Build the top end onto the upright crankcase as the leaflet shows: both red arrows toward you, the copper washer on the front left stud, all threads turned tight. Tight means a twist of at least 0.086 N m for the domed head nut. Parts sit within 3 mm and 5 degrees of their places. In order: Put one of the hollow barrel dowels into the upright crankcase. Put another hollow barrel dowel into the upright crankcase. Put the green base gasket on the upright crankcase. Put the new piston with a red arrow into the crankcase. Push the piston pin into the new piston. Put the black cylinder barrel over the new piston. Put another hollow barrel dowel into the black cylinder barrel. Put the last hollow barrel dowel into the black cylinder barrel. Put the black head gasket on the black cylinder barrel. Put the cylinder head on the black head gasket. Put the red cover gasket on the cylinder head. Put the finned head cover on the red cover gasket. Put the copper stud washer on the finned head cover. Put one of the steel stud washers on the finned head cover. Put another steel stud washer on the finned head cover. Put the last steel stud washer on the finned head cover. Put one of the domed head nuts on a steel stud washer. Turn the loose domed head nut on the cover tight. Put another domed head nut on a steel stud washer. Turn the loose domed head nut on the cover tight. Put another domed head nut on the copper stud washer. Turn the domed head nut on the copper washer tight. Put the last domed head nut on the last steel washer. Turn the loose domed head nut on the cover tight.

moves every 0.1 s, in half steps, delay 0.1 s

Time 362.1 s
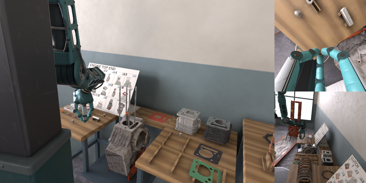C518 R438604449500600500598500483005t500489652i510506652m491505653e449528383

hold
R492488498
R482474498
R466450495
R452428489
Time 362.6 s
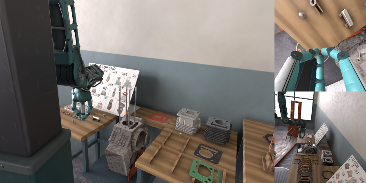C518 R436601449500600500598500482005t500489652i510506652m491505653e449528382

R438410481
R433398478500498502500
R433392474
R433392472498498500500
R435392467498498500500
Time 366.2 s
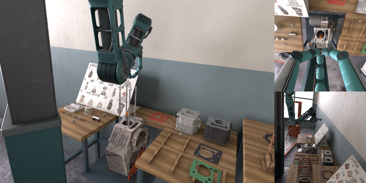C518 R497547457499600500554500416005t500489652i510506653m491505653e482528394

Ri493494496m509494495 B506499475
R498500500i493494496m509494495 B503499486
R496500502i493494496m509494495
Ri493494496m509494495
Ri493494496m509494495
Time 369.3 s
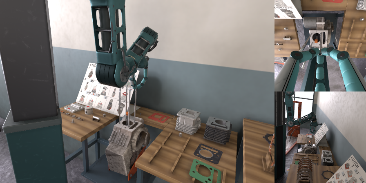C518 R502560456494600500550502413005t500489652i510506652m491505653e483529388

R508560500499500552500i493493496m508494495
R508562500501502554500i493493496m508494495
R508562502501500548500i493493496m508494495
R504572502501500532500i493493496m508494495
R502584500500500516500t500507496i494494496m509494495
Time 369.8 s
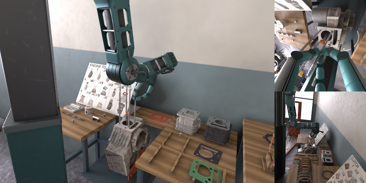C518 R503576456454589500545523414006t500489653i509505652m490506653e490528393

R500594500500500506500i494494496m509493494
R498596500i494494496m509493494
R498588500i495494497m509493495
R498574500i494494497m509493495
R498552500i494494497m509493495
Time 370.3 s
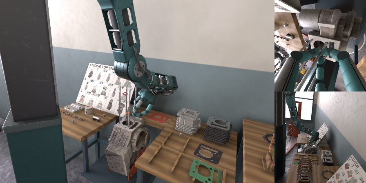C518 R503599456449586500544525414006t500489652i510506652m490506653e496526398

R498532498i494494497m509493494
R498516500i494494497m509493494
Rt500507497i494494497m509493494
Ri494494496m509493494
Ri494494496m509493494
R498500500t500506497i495495497m508494495
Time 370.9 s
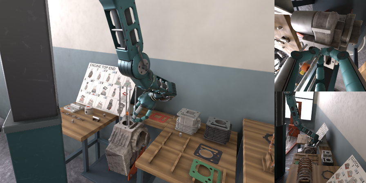C518 R503604456450587500544525414006t500489652i510506652m490506653e499525401

Rt500503499i498498499m503498498
Rt500499500i500500501m499500500
Ri501501500
Rt500498500i501501500m499501500
Rt500498500i502501500m498501500
Rt500496500i503502500m496502500
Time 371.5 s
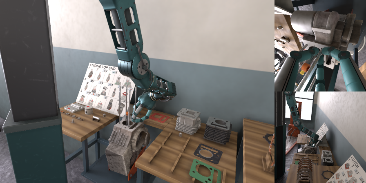C518 R502604456450586500544525414011t500487653i512507653m489507653e499525401

Ri504502500m496503500
Rt500497500
hold
Rm500500499
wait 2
R506498500t500499500i503502501m498501500
R516494500
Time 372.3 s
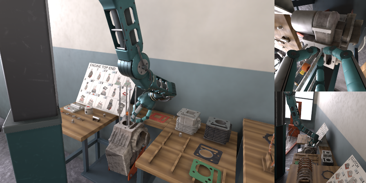C518 R502604456450586500544525414019t500482653i515509652m485509652e499525401

R530486499
R542476501t500499500i500500499
R552462501i499500500
R552452501
R544454499
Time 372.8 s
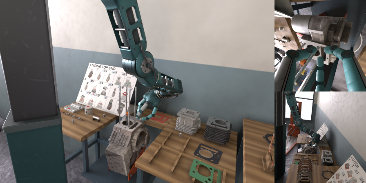C518 R511600456450586500544525414023t500481653i517510652m483510652e503523403

R528466497
R514482498
R504492502
hold
hold
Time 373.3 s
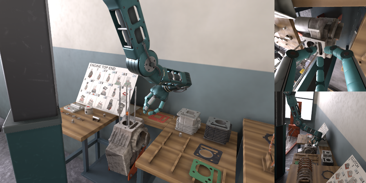C518 R517592456450586500544525414023t500481653i517510653m483510652e506522403

hold
Rt500491503i508505503m492505503
Rt500470506i526515506m474515506
Rt500452503i544525502m456525503
Rt500447496i546527496m454527497
Ri532519494m468519494
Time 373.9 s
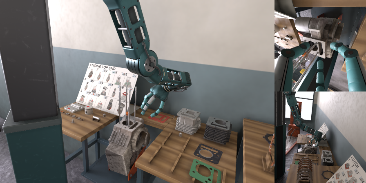C518 R517592456450586500544525414078t500451659i541523659m459523659e506522403

Rt500482495
hold
hold
hold
R512504490500504498500t500507500i498499499m502499499
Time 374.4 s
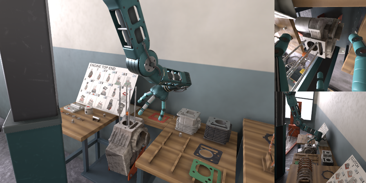C518 R517592456450586500544525414148t500415652i572542653m428542653e506522403

R527508477500506496500t500514500i493496499m507496499
R551512459500510492500i490494500m510494500
R569516440500514486500t500509500i490494500m510494500
R580520420500518484500t500505500i490494500m511494500
R582522408498520482500t500504500i490494500m510494500
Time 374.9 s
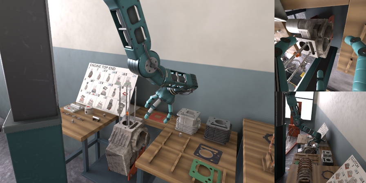C518 R527594448455589503539523411127t500429652i562536653m438536652e507523399

R578522400498522482500t500505500i490494500m510494500
R574522394496522480500t500506500i490494500m511494500
R567520388494520480500t500508500i490494500m510494500
R559518385494520480500t500508500i490494500m510494500
R549518381494522482500t500508500i490494497m510494496
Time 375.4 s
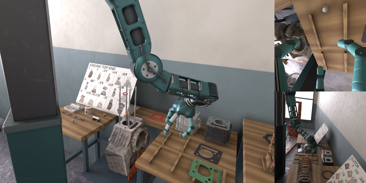C518 R547600422471595509524516404096t500438653i547527653m454527652e508524388

R541518381494522482500t500508500i490494493m510494492
R533516387492520482500t500509500i490494489m510494488
R524514397492516484500t500510499i489494487m511494488
R514510424494512490500t500512493i490494491m510494492
R507506450494508494500t500512489i491495495m509495496
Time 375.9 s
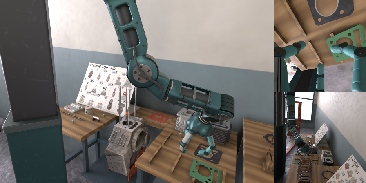C518 R558604393487599508508509401061t500452652i530517641m471517640e506525379

R503502478496504496500t500512486i493496499
Rt500511490m504498499
R500500500t500509495i498499500m502499500
Rt500507499
Rt500505500
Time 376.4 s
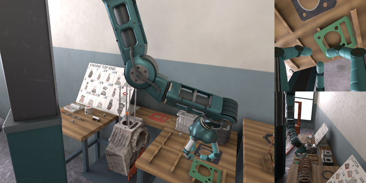C518 R559605386491599506504507400034t500472637i520512637m479512636e505525377

Rt500495502i496498498m504498498
Rt500502500i500500499m501500500
hold
R500502500
R500510502500500502500
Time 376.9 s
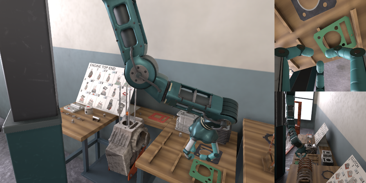C518 R559605386491599506505507400029t500475637i519511636m481511636e505525377

R502520502502502504500
R500532502502502506500
R500540502
R498538502500500502500
R496532502
